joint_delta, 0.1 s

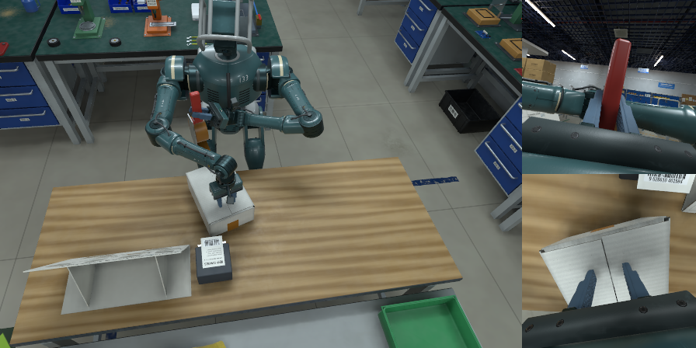R joints 89 8 -84 63 86 -95 -147, 547 -24 117, 0 -1 -100, 37 -93 1, 44. L joints 94 17 -109 136 -52 -64 -58, 288 -132 332, 31 -84 45, -93 -37 -5, 22. Torso joints 332. Base. Camera 1234 -10 1167, -61 10 -79, 9 99 5

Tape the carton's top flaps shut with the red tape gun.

R497498495494500503497501 L502503504500504505504478 T499 B500500500
